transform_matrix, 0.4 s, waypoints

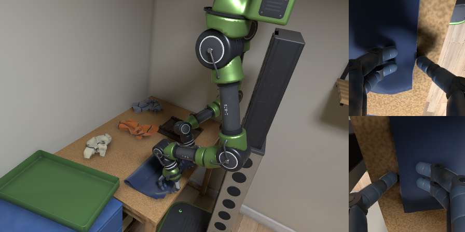R 160 -15 21, 6 -1 -100, 99 -13 6, 25, tips 0 -22 146, 12 20 147, -12 20 147. L 180 192 22, 6 -1 -100, -99 14 -6, 25, tips 0 22 145, 12 -21 146, -12 -20 146. Base. Camera -36 956 939, 25 -81 -52, -92 -37 13
right matrix: 0.135 0.989 0.062 0.160 0.991 -0.134 -0.012 -0.015 -0.004 0.063 -0.998 0.021; gripper: 0.025; thumb: 0.000 -0.022 0.146; index: 0.012 0.020 0.147; middle: -0.012 0.020 0.147
left matrix: -0.139 -0.988 0.061 0.180 -0.990 0.138 -0.005 0.192 -0.003 -0.061 -0.998 0.022; gripper: 0.025; thumb: 0.000 0.022 0.145; index: 0.012 -0.021 0.146; middle: -0.012 -0.020 0.146
base: 0.000 0.000 0.000

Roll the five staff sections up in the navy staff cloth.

right matrix: 0.134 0.988 0.076 0.160 0.991 -0.134 -0.008 -0.015 0.002 0.076 -0.997 0.016; gripper: 0.026; thumb: 0.000 -0.023 0.146; index: 0.012 0.021 0.147; middle: -0.012 0.021 0.147
left matrix: -0.139 -0.988 0.072 0.179 -0.990 0.138 -0.008 0.192 -0.002 -0.073 -0.997 0.017; gripper: 0.026; thumb: 0.000 0.022 0.146; middle: -0.012 -0.021 0.146
